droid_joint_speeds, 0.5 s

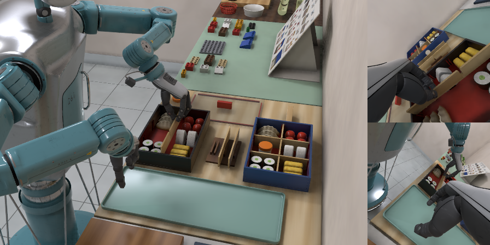R joints 133 92 -118 130 117 -66 -47, 358 -288 912, 0 0 -100, 17 99 0, 34, tips 15 13 125, 15 80 126, 6 43 74. L joints 93 24 -88 129 41 -95 91, 452 23 874, 5 -2 -100, -98 17 -5, 0, tips 15 -39 124, 21 -53 125, 5 -54 125. Torso joints 202. Base. Camera 550 -1079 1590, -6 83 -55, 100 6 -1

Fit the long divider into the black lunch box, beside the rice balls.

[0.00, 0.00, 0.00, 0.00, 0.00, 0.00, 0.00, 0.65, 0.000, 0.000, 0.000, 0.000, 0.000, 0.000, 0.000, 0.000, 0.000, -0.04, 0.00, -0.04, -0.01, -0.07, 0.03, 0.01, 1.00, 0.000, 0.000, 0.000, 0.000, 0.000, 0.000, 0.000, 0.000, 0.000, 0.000, 0.000, 0.000, 0.000]
